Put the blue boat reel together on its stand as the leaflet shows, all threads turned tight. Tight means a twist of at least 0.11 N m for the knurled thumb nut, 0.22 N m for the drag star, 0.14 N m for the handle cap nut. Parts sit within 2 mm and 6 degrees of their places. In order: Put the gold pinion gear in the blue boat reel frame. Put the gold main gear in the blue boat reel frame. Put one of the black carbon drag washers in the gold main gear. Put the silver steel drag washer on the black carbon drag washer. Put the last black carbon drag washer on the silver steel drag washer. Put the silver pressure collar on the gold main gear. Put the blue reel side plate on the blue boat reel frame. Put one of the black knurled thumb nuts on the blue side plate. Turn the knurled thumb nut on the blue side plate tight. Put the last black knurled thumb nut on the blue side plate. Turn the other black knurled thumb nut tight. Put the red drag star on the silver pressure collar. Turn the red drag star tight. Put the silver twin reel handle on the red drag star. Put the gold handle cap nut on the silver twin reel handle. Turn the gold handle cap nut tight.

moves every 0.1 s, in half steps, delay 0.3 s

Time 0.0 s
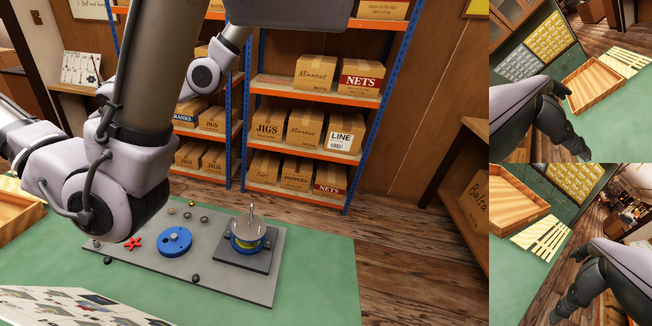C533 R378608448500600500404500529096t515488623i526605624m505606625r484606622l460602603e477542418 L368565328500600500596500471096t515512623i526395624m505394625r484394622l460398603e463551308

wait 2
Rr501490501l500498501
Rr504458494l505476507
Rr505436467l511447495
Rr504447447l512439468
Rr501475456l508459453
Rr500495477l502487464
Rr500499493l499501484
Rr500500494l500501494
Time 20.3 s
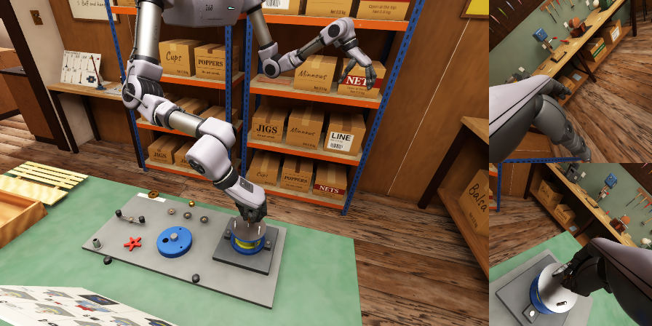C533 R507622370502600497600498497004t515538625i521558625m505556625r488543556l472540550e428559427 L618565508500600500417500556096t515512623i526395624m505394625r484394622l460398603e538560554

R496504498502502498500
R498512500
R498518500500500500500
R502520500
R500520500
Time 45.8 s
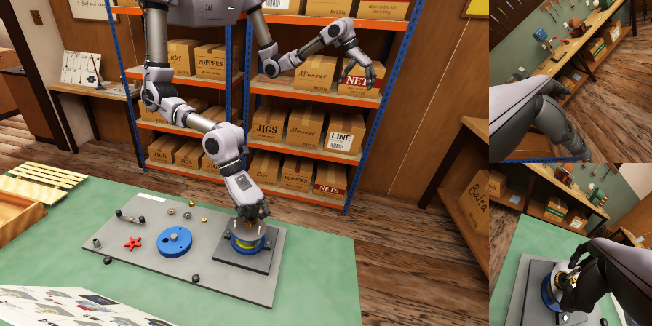C533 R509624375504600499568497427017t515524608i523567610m505545564r488542557l472539552e432566448 L618565508500600500417500556096t515512623i526395624m505394625r484394622l460398603e538560554

R410484535502514502500r500500504l500499503
R406506539500512502500r500500502
R408514535500512500500m500500501
R406522537502512500500m500500501
R408528535502512502500
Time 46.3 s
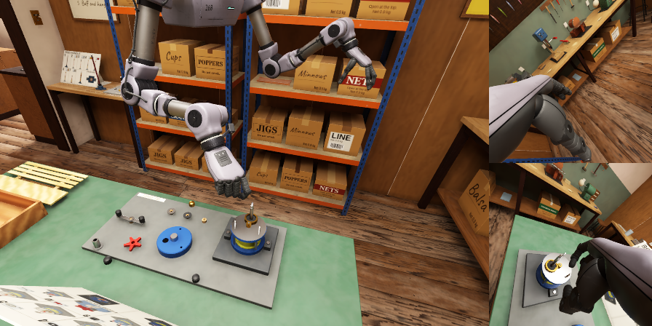C533 R493611381502600499561498420021t515521608i523571610m505544573r489540565l473538559e416564451 L618566508500600500417500556096t515512623i526395624m505394625r484394622l460398603e538560554

R410532535500512502500
R412536535500510502500
R410542535502510502500
R416548533502510500500
R422556530500512500500
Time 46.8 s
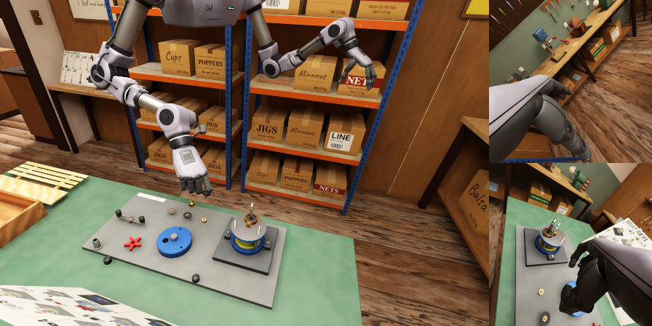C533 R468618390501600499551498414021t515521608i523571610m505544574r489540566l473537559e392553458 L618565508500600500417500556096t515512623i526395624m505394625r484394622l460398603e538560554

R432562526500512502500
R443568523500510502500
R463562516500508500500
R484546507
R496530502500502500500
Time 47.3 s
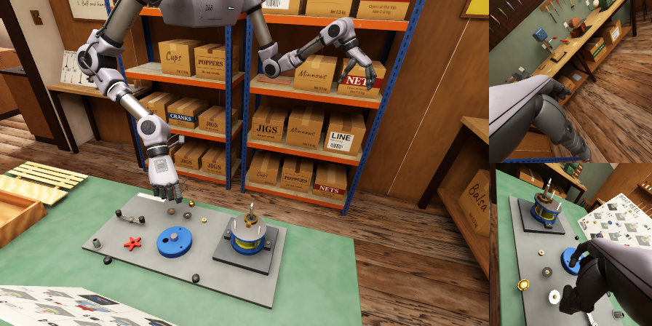C533 R448631397500600500543500410021t515521608i523571610m505544574r489540566l473537559e381544464 L618565508500600500417500556096t515512623i526395624m505394625r484394622l460398603e538560554

hold
hold
R500500498
hold
hold
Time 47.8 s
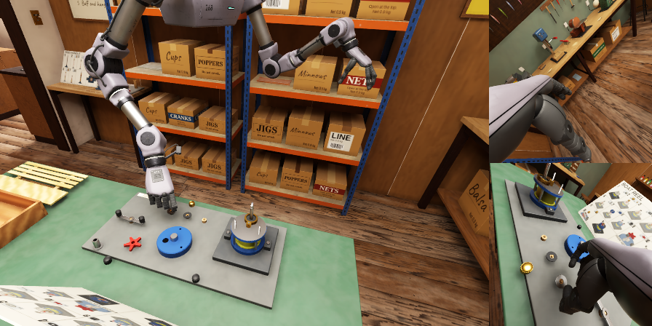C533 R443642400500600500539500408021t515521608i523571610m505544574r489540566l473537559e384547467 L618565508500600500417500556096t515512623i526395624m505394625r484394622l460398603e538560554

R500512500
R500524500
R500530500502500500500
R500528500
R500520500
R500512502
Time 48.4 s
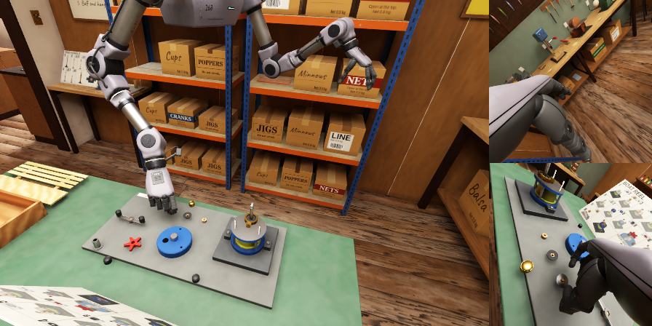C533 R443644399500600500539500408021t515521608i523571610m505544574r489540566l473537559e385548467 L618565508500600500417500556096t515512623i526395624m505394625r484394622l460398603e538560554

R500506500
hold
hold
Rt501502500i500498500
Rt500505500i499494500
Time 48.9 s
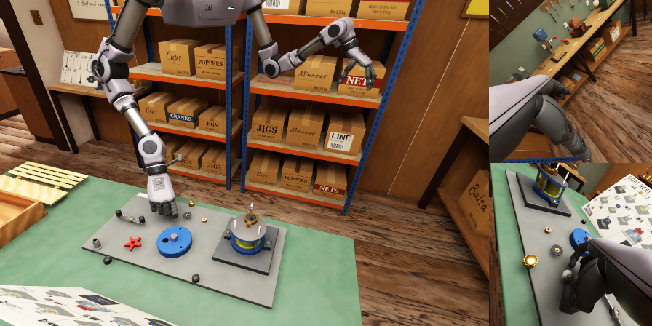C533 R443649400500600501539501408021t515521608i523571610m505544574r489540566l473537559e388551467 L618565508500600500417500556096t515512623i526395624m505394625r484394622l460398603e538560554

Rt500509500i499491500
Rt500511500i500495500
Ri499494500
Rt501496499i500498499
Rt501497498i500495497m500500498r500500498l500500499
Ri500495497m500500497r500500497l500500497
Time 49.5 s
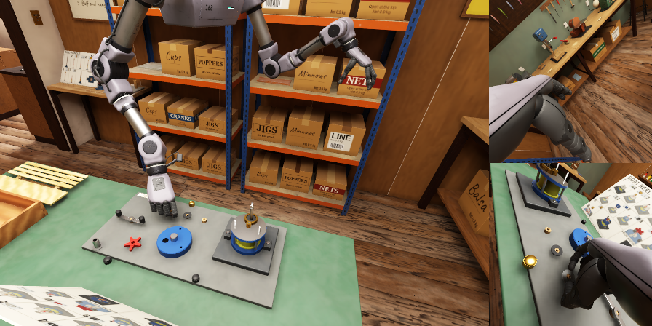C533 R443649399500600500539500408011t515528609i522564610m505544574r489540566l473537559e388551467 L618565508500600500417500556096t515512623i526395624m505394625r484394622l460398603e538560554

R500500500t500502499i499495498m500500497
Rm500500497r500500497
Rt501504499i500496499m500500497r500500497l500500498
Rm500500497l500500498
Rm500500497r500500497l500500498
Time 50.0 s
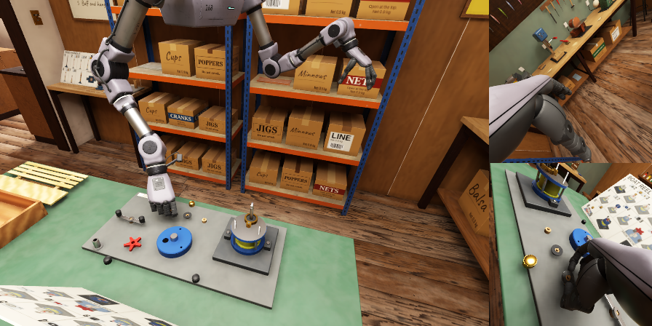C533 R443649399500600500539500408012t515526608i522561609m505544571r489540563l473537556e388551467 L618565508500600500417500556096t515512623i526395624m505394625r484394622l460398603e538560554

R500496500m500500497r500501498l500501498
R500478500
R502456498m500501498r500501499
R510432495500498502500
R521416491500494502500m500501499r500501499l500501499
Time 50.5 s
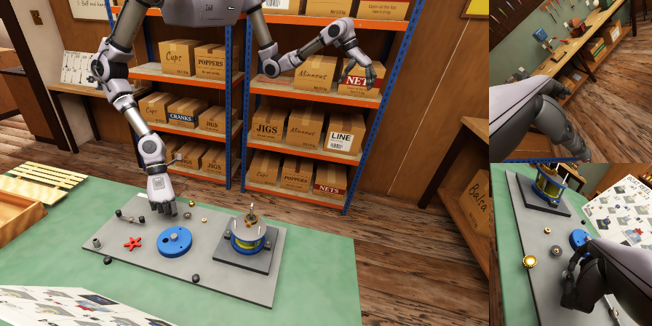C533 R443648400500600501539501408011t516527608i522562610m505544566r488541559l473538554e388550467 L618565508500600500417500556096t515512623i526395624m505394625r484394622l460398603e538560554

R537416486500492500500
R551424481500490500500
R567434476500490500500
R576440470500490500500
R578452468502490502500
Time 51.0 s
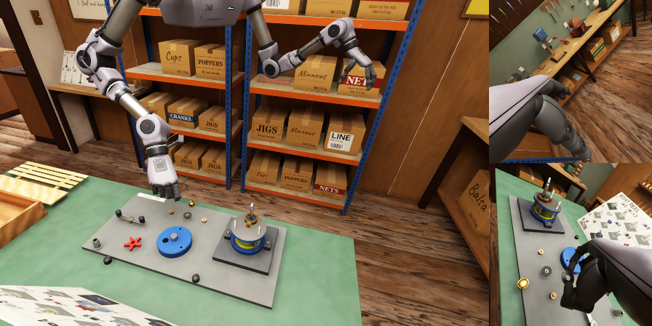C533 R449628397499600500543501410012t516527608i522562610m505545565r488542557l472539552e380544464 L618565508500600500417500556096t515512623i526395624m505394625r484394622l460398603e538560554

R582460467502490502500
R586466467500490500500
R588472465500488500500
R590478465500488500500
R592484463500490500500
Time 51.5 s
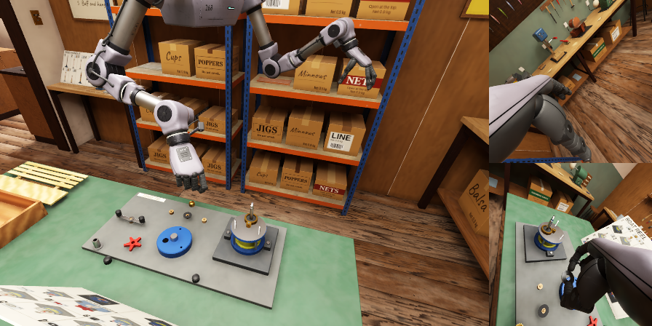C533 R470614389499600501552502415012t516527608i522562610m505545565r488542557l472539552e390551456 L618565508500600500417500556096t515512623i526395624m505394625r484394622l460398603e538560554

R592490463500488500500
R590494465500488502500
R584500467500488502500
R574508472500488500500
R547516481500490500500
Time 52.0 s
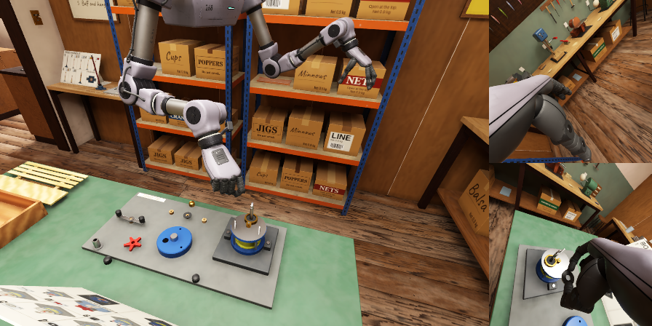C533 R492610380498600501560502420012t516527608i522562610m505545565r488542557l472539552e414563450 L618565508500600500417500556096t515512623i526395624m505394625r484394622l460398603e538560554

R527520489500494500500
R508514496
hold
hold
R500500500
